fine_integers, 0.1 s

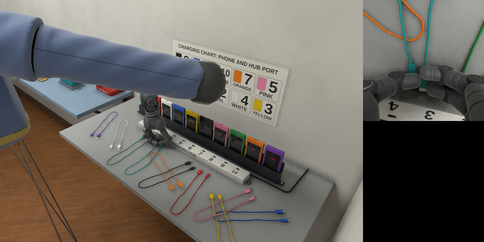R 673 -125 859, 13 -3 -99, -28 96 -7, 2, tips 0 -15 158, 15 4 156, -15 15 161. Base. Camera 39 -950 1661, 58 61 -54, 73 -69 1
67345,-12455,85886,-4262,29846,-770,230,0,-1534,15843,1517,351,15603,-1517,1541,16061,0,0,0

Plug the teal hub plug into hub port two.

67213,-12027,86197,-4268,29851,-775,0,0,-664,15324,1517,359,15597,-1517,438,15560,17,9,4
